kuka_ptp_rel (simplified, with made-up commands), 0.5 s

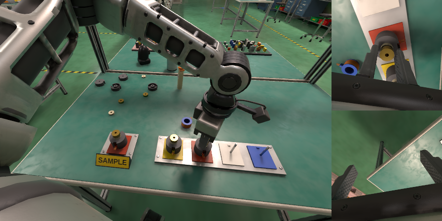R joints 41 107 -6 114 -61 116 -145, 250 -420 281, 0 1 -100, 20 98 1, 110. L joints 114 15 -115 110 108 -66 166, 359 17 72, 0 0 -100, -98 17 0, 29. Torso joints 325. Base. Head 24 45. Camera 115 33 401, 65 29 -70, 41 -91 0

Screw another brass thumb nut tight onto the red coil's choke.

L: PTP_REL {A1 -1.58, A2 0.70, A3 1.75, A4 0.10, A5 -1.39, A6 -1.71, A7 -14.27}
L: GRIP(13.5)
